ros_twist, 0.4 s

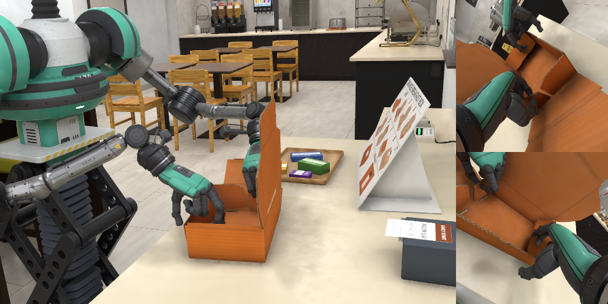R 450 -90 60, 5 2 -100, 98 19 5, 72, tips 17 1 123, 21 96 125, 3 79 125, -10 40 66, -21 39 60. L 508 114 43, 22 -7 -97, -10 99 -10, 0, tips 19 -36 106, 19 -50 107, 7 -45 62, -10 -43 56, -22 -42 50. Base. Camera 943 -921 495, -43 86 -28, 90 43 -5

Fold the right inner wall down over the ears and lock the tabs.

right_twist: {linear: {x: 0.003, y: -0.042, z: -0.005}, angular: {x: -0.01, y: 0.02, z: 1.04}}
right_gripper: {position: 0.078}
right_thumb: {thumb_x: 0.000, thumb_y: 0.000, thumb_z: 0.000}
right_index: {index_x: 0.000, index_y: 0.000, index_z: 0.000}
right_middle: {middle_x: 0.011, middle_y: 0.022, middle_z: 0.001}
right_ring: {ring_x: 0.000, ring_y: 0.000, ring_z: 0.000}
right_little: {little_x: 0.000, little_y: 0.000, little_z: 0.000}
left_twist: {linear: {x: 0.000, y: 0.000, z: -0.007}, angular: {x: 0.00, y: 0.00, z: 0.00}}
left_gripper: {position: 0.000}
left_thumb: {thumb_x: 0.000, thumb_y: 0.000, thumb_z: 0.000}
left_index: {index_x: 0.000, index_y: 0.000, index_z: 0.000}
left_middle: {middle_x: 0.000, middle_y: 0.000, middle_z: 0.000}
left_ring: {ring_x: 0.000, ring_y: 0.000, ring_z: 0.000}
left_little: {little_x: 0.000, little_y: 0.000, little_z: 0.000}
cmd_vel: {linear: {x: 0.000, y: 0.000}, angular: {z: 0.000}}
